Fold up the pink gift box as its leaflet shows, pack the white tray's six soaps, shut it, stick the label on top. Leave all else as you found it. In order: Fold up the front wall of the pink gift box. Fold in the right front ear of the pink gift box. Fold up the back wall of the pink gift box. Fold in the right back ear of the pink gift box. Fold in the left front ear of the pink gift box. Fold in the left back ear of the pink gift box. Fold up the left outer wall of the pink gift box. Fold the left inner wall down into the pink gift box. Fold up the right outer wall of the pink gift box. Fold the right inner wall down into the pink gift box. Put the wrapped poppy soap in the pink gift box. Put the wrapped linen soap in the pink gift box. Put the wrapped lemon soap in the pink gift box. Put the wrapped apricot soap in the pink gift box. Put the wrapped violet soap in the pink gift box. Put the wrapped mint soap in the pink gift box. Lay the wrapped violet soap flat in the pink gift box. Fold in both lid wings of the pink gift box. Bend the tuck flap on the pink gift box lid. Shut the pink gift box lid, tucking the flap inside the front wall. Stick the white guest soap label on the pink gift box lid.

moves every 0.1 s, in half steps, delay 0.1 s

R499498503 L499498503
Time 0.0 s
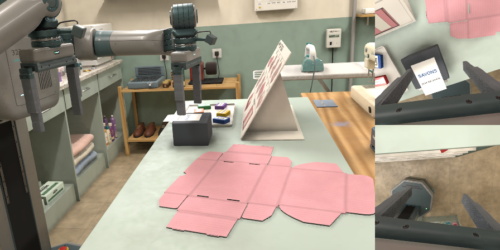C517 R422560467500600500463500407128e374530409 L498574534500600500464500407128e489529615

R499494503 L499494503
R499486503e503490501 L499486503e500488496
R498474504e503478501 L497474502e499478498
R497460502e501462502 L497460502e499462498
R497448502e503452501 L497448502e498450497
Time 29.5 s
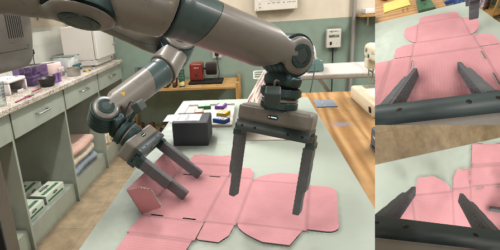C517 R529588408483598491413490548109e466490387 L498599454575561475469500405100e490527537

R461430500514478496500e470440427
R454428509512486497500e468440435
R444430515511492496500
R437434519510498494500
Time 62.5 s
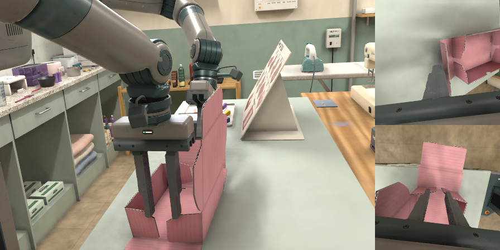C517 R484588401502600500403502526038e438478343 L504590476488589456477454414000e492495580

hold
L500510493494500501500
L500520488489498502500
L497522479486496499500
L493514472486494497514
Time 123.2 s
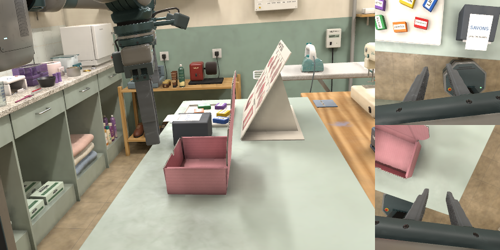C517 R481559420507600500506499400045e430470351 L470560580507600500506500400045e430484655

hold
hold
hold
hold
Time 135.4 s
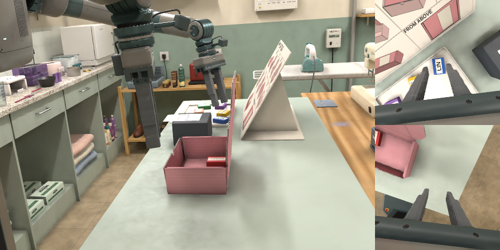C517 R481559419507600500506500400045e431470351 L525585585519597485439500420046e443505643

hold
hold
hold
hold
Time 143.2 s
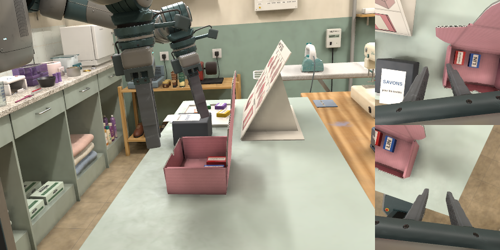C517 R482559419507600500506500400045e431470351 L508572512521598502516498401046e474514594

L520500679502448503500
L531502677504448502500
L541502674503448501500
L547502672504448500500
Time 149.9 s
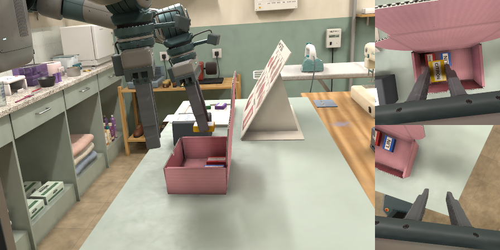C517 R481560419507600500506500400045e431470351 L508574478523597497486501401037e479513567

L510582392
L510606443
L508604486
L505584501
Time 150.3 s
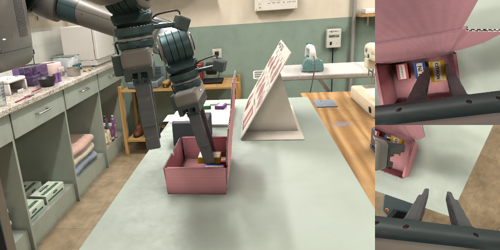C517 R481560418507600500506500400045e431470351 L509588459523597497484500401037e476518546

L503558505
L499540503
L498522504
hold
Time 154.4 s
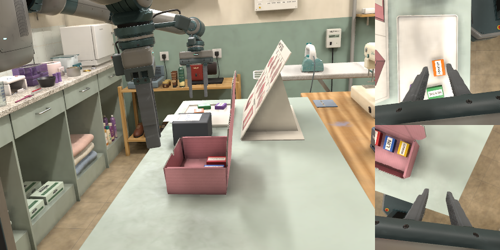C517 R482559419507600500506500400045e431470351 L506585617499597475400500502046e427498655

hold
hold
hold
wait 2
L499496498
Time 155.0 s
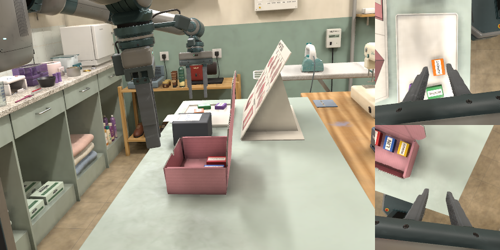C517 R482559419507600500506500400045e431470351 L506585617500597475400500502046e426498655

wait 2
L499498498
hold
L499504498
L496536498
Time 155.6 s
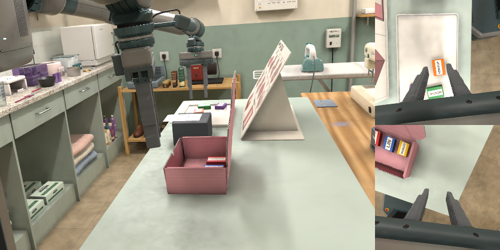C517 R481559419507600500506500400045e431470351 L506585617500597475400500502046e427498655

L493568497
L495576499
L497560499502500499500
L499538498
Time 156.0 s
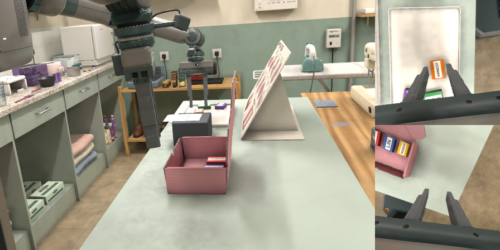C517 R482559419507600500506500400045e431470351 L506597617499597475400500502046e428503653

L497524499
L497512499
hold
hold
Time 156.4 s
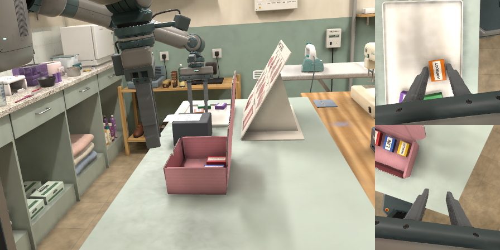C517 R481559419507600500506500400045e431470351 L506600617500597476400500502046e428505652

hold
L499498498500500500480
hold
hold
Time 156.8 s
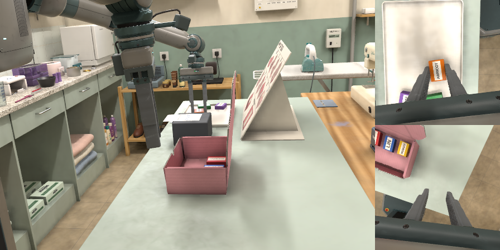C517 R481559419507600500506500400045e431470351 L506600617500597476400500502037e428505652

hold
L497490499
L497474499
L497446499
L497418499
L497416499
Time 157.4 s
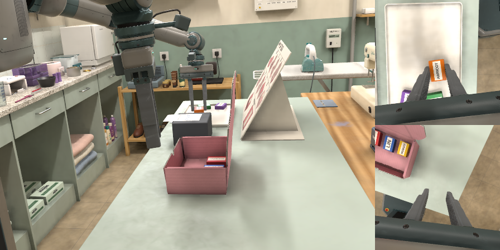C517 R482559419507600500506500400045e431470351 L506597617500597476400500502037e428503653

L497444499
hold
hold
hold
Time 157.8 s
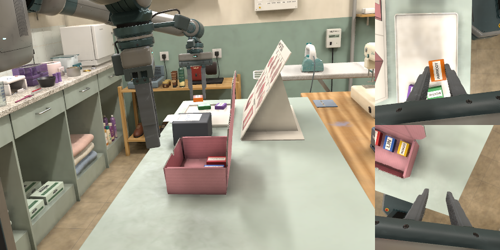C517 R481559419507600500506500400045e431470351 L506586617500597476400500502037e426499655

hold
L497496499
hold
hold
L497496499
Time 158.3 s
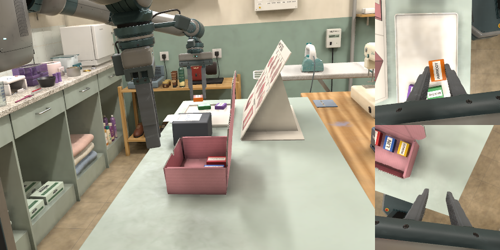C517 R481559419507600500506500400045e431470351 L506586617500597476400500502037e426499655

hold
hold
L497452467503488501500e505478501
L497412429504474502500
L498410380505458501500
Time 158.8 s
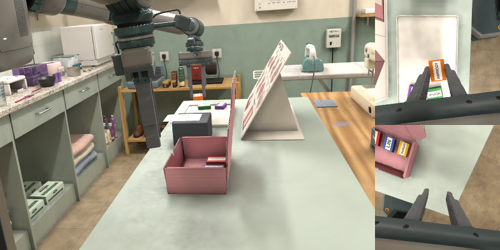C517 R482559419507600500506500400045e431470351 L506582614500597477400500498037e426499655

L497444343505450504500
L498476320504444502500
L498490313504442502500e586516442
L498494313503442501500
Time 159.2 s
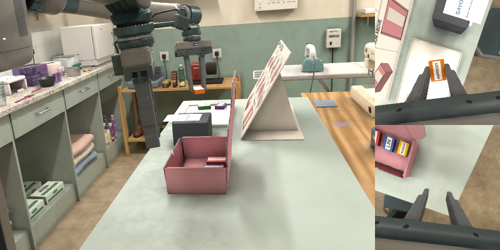C517 R481559419507600500506500400045e431470351 L506573588506598481405499468037e433496652

L498494313503442501500
L498494313502440499500
L495494312499440498500
L492496311498442497500
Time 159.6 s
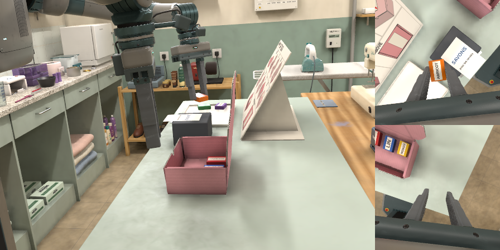C517 R481559419507600500506500400045e431470351 L506572551512598487425501434037e454502633

L489498313498442497500e600532355
L483500315497442495500
L478500315497440495500
L472502316496442493500
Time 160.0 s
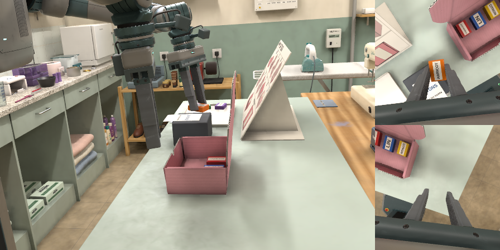C517 R482560419507600500506500400045e431470351 L504572522518598491448501414037e467506614

L468504317496444493500
L466504318496452493500e538532310
L464506319495464496500e524524309
L466520322496480498500e507522317
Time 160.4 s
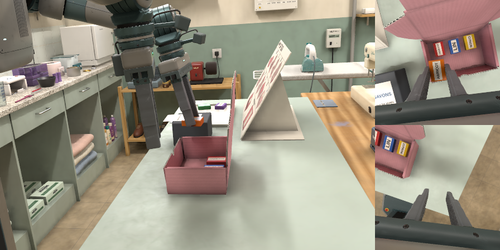C517 R481560419507600500506500400045e431470351 L499573490523597496478501402037e477513581

L471540334e491528333
L484578379e479542380
L497608432e472556433
L504610479e473556474
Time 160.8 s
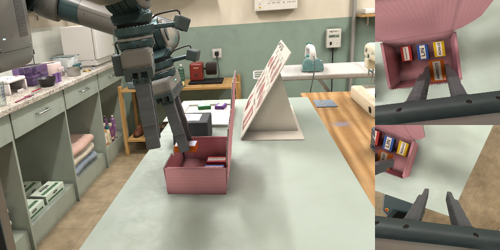C517 R481560418507600500506500400045e431470351 L495582463523597498485501401037e477518552

L504588500
L503562505
L500544504
L499526503
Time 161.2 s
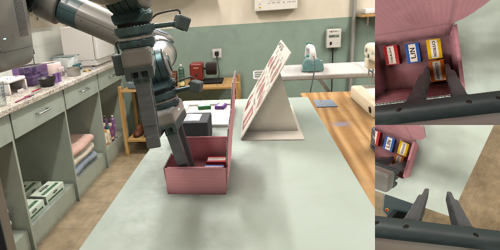C517 R482559419507600500506500400045e431470351 L496597462524597496484500401037e473526549

hold
hold
hold
hold
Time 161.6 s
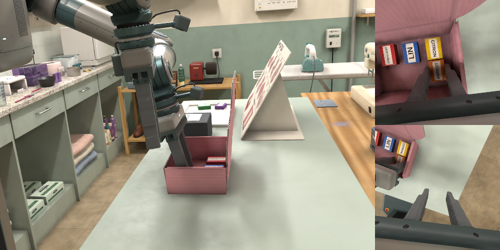C517 R481560419507600500506500400045e431470351 L496600462524597496484500401037e472528549

hold
hold
L499498503
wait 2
L498498504500500500514
L498498504500500500509
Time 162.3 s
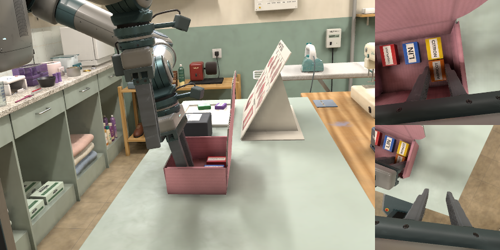C517 R481560419507600500506500400045e431470351 L496600462524597496484500401037e472528549

hold
hold
L497480502
L497446502
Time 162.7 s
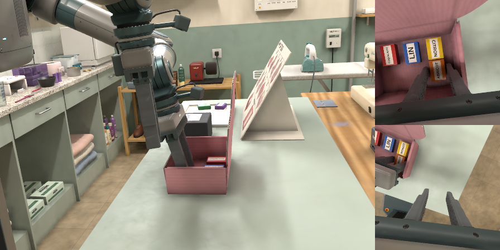C517 R481560419507600500506500400045e431470351 L496600462524597496484500401046e472528549

L494404513e524454509
L492370533e532436527
L496370572500494500500e532436562
L509402620501486502500e522454603
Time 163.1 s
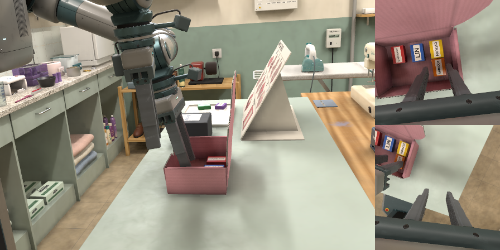C517 R481560419507600500506500400045e431470351 L496587464524597496484500401046e475522551

L521442660500474504500e506476636
L529472681499464505500e492490651
L530486687500456507500
L531492689501452506500
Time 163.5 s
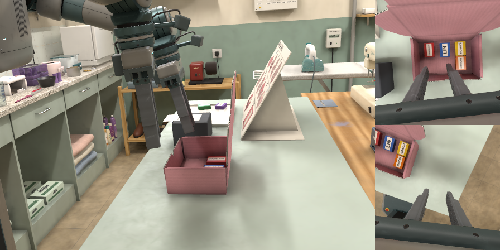C517 R482559419507600500506500400045e431470351 L499573491523597499500499400046e477516580

L530492687501452506500
L530494687500452504500e455488639
L532494686502452503500e450484635
L534496687501452502500e445480623
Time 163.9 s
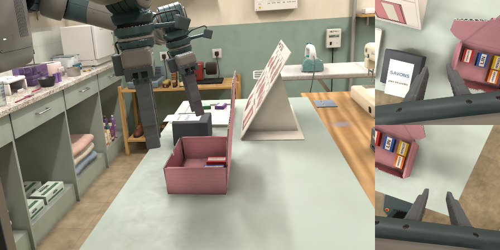C517 R481560419507600500506500400045e431470350 L504572519519598504525499403046e471515599

L536498686501452502500e442482614
L536500686503452501500e440480606
L535502684503452501500e440480594
L537500683504452500500
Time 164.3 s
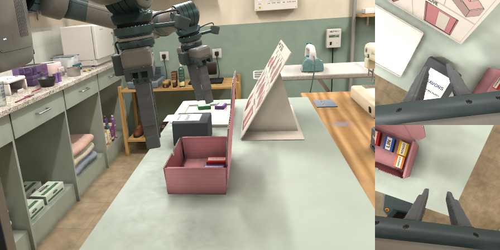C517 R481560419507600500506500400045e431470350 L511572551516598509551500414046e461512620

L537500683503452498500
L537500683503452498500
L537500683503452498500e451482555
L537500683505454497500e459478545
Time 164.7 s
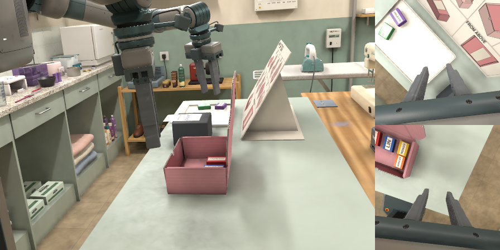C517 R481559419507600500506500400045e431470350 L518573583513598515574501433046e450509634

L536502681506454494500e466480537
L536504681506454494500e474484527
L534526666506460494500e483498515
L528566641e492514502
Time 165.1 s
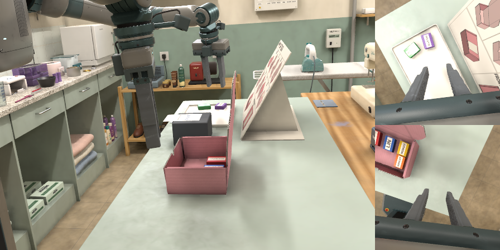C517 R481559419507600500506500400045e431470351 L525574619509597521591501459046e443505643

L519578598503490498500e500524493
L508556553e502520492
L504522519
hold
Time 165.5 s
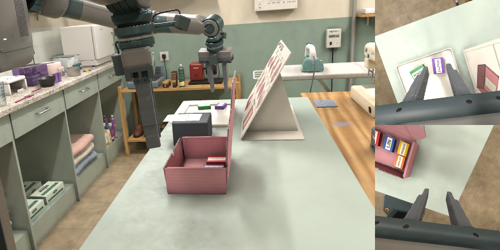C517 R482559419507600500506500400045e431470351 L529584635507597522594501467046e442507643

L498498497
hold
hold
hold
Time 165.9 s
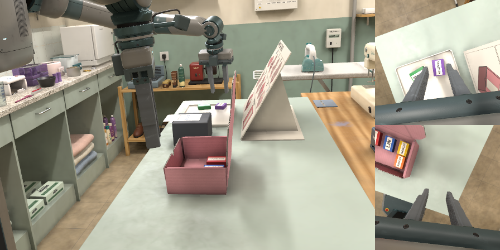C517 R481559419507600500506500400045e431470351 L529585635508597523594500466046e442508643

L498500497
hold
hold
hold
hold
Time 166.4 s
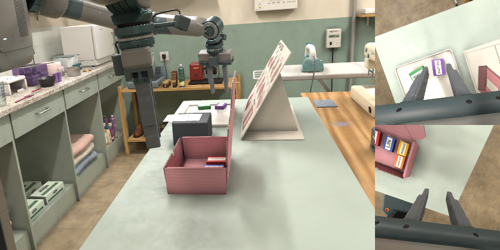C517 R481559419507600500506500400045e431470351 L529585635508597523594500466046e442508642

L500536500
L501570502
L501578502
L502558503499500498500
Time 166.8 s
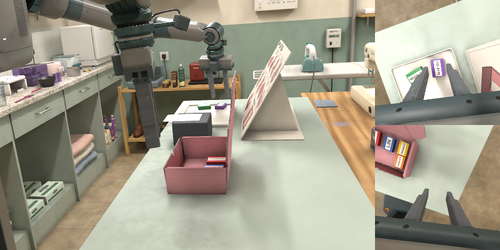C517 R481559419507600500506500400045e431470351 L529594635508597523594501466046e443512640

L500536500
L497524499
L497514499
hold
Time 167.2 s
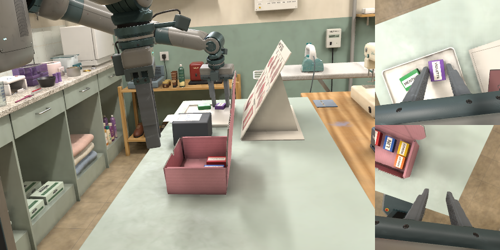C517 R481559419507600500506500400045e431470351 L529600635508597522594500466046e443514639

hold
hold
L497496499500500500480
hold
hold
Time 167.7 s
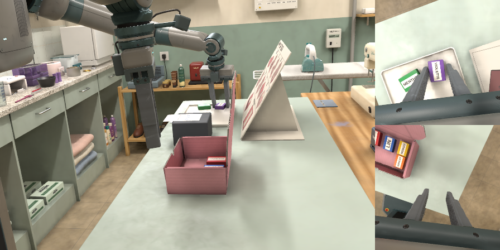C517 R481559419507600500506500400045e431470351 L529600635508597523594500466037e443515639

hold
L497490499
L497474499
L498448501
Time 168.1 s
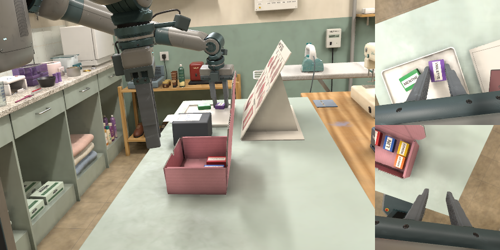C517 R481559419507600500506500400045e431470351 L529600635508597523594500466037e443515639

L498418501
L497416499
L497444499
hold
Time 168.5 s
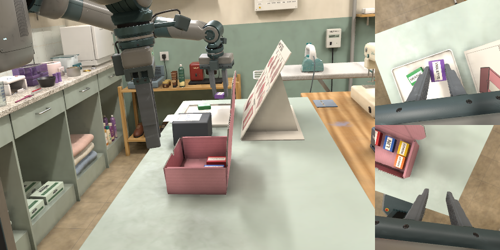C517 R481559419507600500506500400045e431470351 L529587635509597522594499466037e442510642

hold
L499498498
hold
L494472482500506500500e504484502
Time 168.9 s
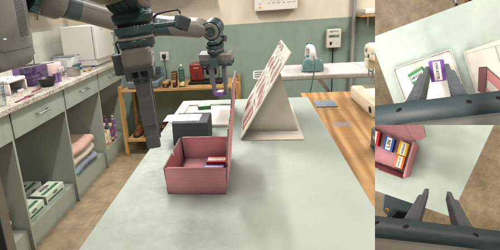C517 R482559419507600500506500400045e431470351 L529586635508597522594500466037e442509642

L488430456498518501500
L479410415497530502500
L470430371496542505500
L461462341496548505500
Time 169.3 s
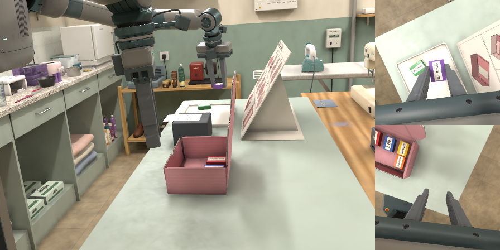C517 R481559419507600500506500400045e431470351 L528576626511597521590500455037e441505644

L461484325496550505500e530508473
L459494322496552505500e537514464
L458496320496552505500e544512457
L458496320495554503500
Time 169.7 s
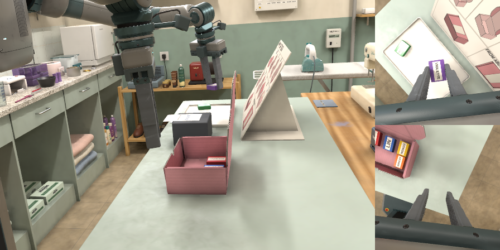C517 R482559419507600500506500400045e431470351 L521573597514598515572501431037e445506641

L458494320497554502500
L459496322496552500500
L459496322497552499500
L460496324499552498500e563520414
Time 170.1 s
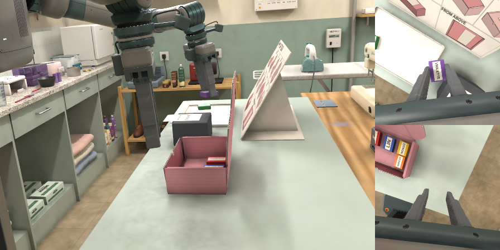C517 R481559419507600500506500400045e431470351 L514572566517598509547500412037e453509631

L458496325499552498500e565516403
L460496324500552496500e564512397
L460500324500552496500
L463500324500552496500
